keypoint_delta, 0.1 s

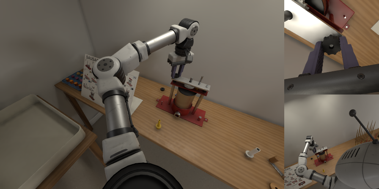R 184 364 519, -1 100 -1, -95 -1 -31, 29. Base. Camera 615, 0 71 71, 100 0 0

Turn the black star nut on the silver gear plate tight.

R501499499514500503485500497 B500500500
